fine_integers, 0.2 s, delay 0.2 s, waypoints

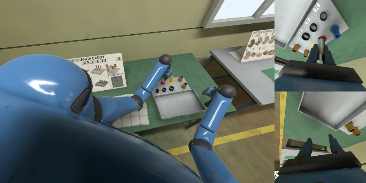R 681 -192 136, 50 0 -86, 0 100 0, 56. L 647 146 142, 29 -7 -96, 20 98 -1, 21. Base. Camera 89 38 760, 44 30 -84, 55 -83 0
68067,-19185,13590,6,26127,60,5567,64693,14605,14173,2855,28292,-609,2149,0,0,0

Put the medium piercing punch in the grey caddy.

68036,-19185,13623,-38,26161,108,5567,63328,10484,9825,3547,27843,-663,101,49,-41,-1
